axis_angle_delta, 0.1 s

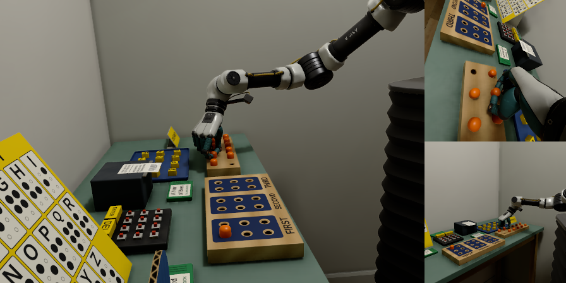R 444 -489 31, 0 0 -100, 86 51 0, 8, tips 18 30 106, 18 63 107, 6 44 69, -10 40 62, -21 40 56. Base. Camera 945 370 365, -49 -83 -27, -85 52 -6

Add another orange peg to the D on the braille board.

position: 0.2 0.1 2.3; rotation: 0.07 -0.56 0.82 0.1; gripper: 0.0; thumb: 0.0 0.2 -0.1; index: 0.0 -0.3 -0.1; middle: 0.0 0.0 -0.3; ring: 0.0 0.0 -0.2; little: 0.0 0.0 -0.2
base: 0.0 0.0 0.0
